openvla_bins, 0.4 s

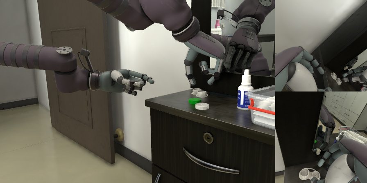R 173 -30 678, 4 82 57, 100 -5 0, 16, tips 15 19 140, 15 65 141, 7 35 80, -9 32 70, -23 32 62. L 22 -27 752, 79 22 -57, -61 19 -77, 21, tips 15 -16 140, 15 -68 141, 7 -35 80, -9 -33 70, -22 -32 63. Camera 789, -4 -98 -21

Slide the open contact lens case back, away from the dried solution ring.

104 111 109 128 128 128 36 128 128 128 128 128 128 128 128 128 128 128 128 128 128 128 108 117 128 128 128 128 68 128 134 128 128 122 127 128 128 128 128 128 128 128 128 128
